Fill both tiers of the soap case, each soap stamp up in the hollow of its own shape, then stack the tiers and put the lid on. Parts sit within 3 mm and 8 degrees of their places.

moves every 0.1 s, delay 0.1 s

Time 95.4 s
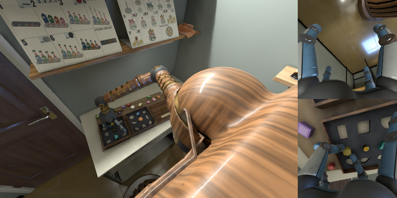C547 R422701367500600500450500414029t500475679i644500660m500524679r362500664e517594390 L385648128500600500568500573196t500610679i610500679m500390679r390500679e345594221 E453547

R495484546500538500500i502500498r495500495e502501500
R493497556500546500500t500495500r494500495e500508498
R493510552500543500500t500498500e495513496
R496511532500526500500i503500497
R500506510i504500496r497500497
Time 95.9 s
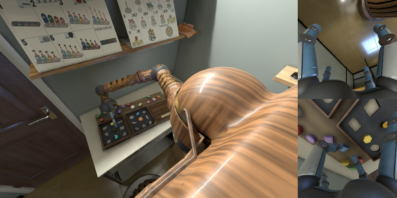C547 R418696390500600499407500462044t500468679i643500660m500532679r357500661e518594390 L385648128500600500568500573196t500610679i610500679m500390679r390500679e344594221 E453547

R501502499r498500498
Rr498500498
R501499499501500501500r496500497
hold
Rr498500498
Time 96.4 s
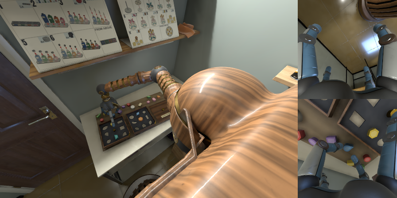C547 R418698392500600500405500469045t500468679i643500660m500532679r355500659e518595390 L385648128500600500568500573196t500610679i610500679m500390679r390500679e345594221 E453547

R501501500t500502500i503500497m500498500
R502510500t500505500m500495500
R502518499
R501516499t500505500m500495500
R501509500t500505500m500495500
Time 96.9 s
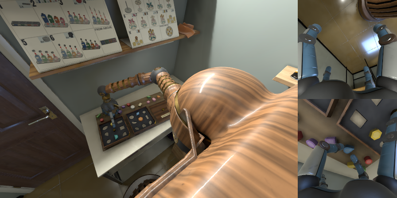C547 R418702392500600500405500469037t500472679i642500661m500528679r354500657e517598389 L385648128500600500568500573196t500610679i610500679m500390679r390500679e345594221 E453547

R501503500t500505500m500495500
Rt500505500m500495500
Rt500505500m500495500
Rt500500499m500498499r501500501
Rt500500499i503500497r503500502
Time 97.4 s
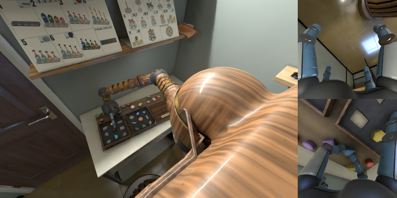C547 R418705392500600500405500469025t500478679i642500661m500523680r354500657e517600388 L385648128500600500568500573196t500610679i610500679m500390679r390500679e345594221 E453547

Ri502500498r503500503
Rr503500502
Rr502500502
R501498500i503500497
R501492500r501500501
